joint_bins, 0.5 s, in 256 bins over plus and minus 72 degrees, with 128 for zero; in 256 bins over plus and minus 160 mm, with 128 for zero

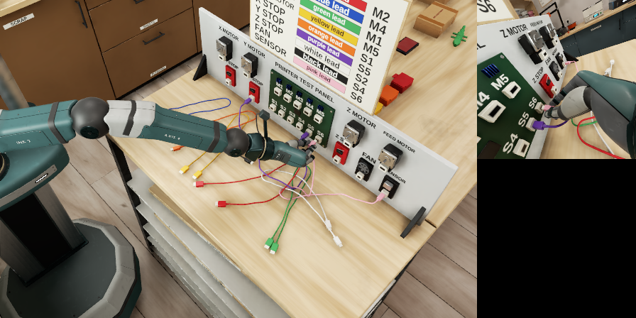R joints -51 73 43 -3 80, 594 712 76, -2 91 -41, 99 -2 -10, 3, tips 15 29 127, 17 51 125, 7 45 66. Torso joints 610. Base. Camera 1023 33 1009, -45 42 -78, 69 73 -1

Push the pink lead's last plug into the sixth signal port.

128 129 126 129 128 0 128 128 128 128 128 128 128 128 128 128 128 128 128
